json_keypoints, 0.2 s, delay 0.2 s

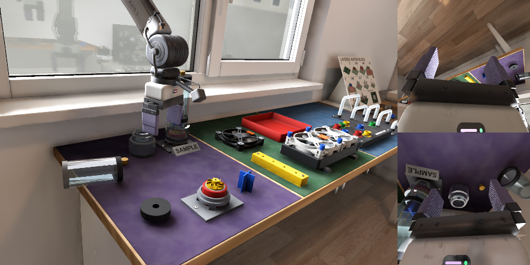R 88 -309 118, 0 -1 -100, 93 -36 0, 94. L 522 164 284, 0 0 -100, 0 -100 0, 94. Base. Camera 752 -178 360, -93 -6 -36, -10 99 10
{"right": {"points": [87.3, -308.4, 238.1, 34.5, -288.8, 117.9, 140.7, -329.3, 118.4]}, "left": {"points": [521.5, 164.2, 403.6, 521.6, 107.2, 283.6, 521.5, 221.2, 283.6]}, "base": [0.0, 0.0, 0.000]}

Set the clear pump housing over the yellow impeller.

{"right": {"points": [33.5, -368.0, 234.3, -17.7, -392.5, 114.2, 85.2, -344.4, 114.3]}, "left": {"points": [521.7, 164.3, 403.7, 521.7, 107.4, 283.7, 521.7, 221.4, 283.7]}, "base": [0.0, -0.1, 0.000]}
